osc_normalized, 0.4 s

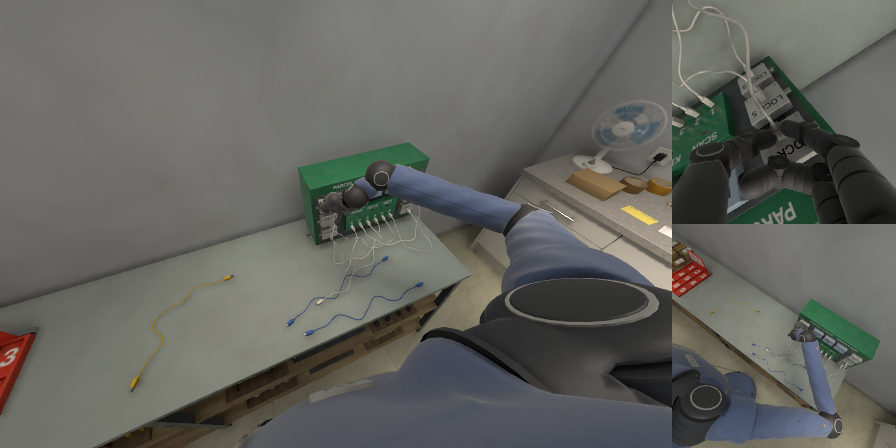R 769 -291 284, 68 8 -73, 39 80 45, 0, tips 0 -21 173, 15 4 174, -15 -25 119. Base. Head -24 47. Camera 128 -41 926, 62 -27 -73, -40 -92 0

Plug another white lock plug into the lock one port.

[0.016, -0.004, 0.004, 0.003, 0.046, 0.041, 1.00, 0.000, 0.000, 0.000, 0.000, 0.000, 0.000, 0.000, 0.000, 0.000, 0.000, 0.000, 0.000, 0.000, 0.000]
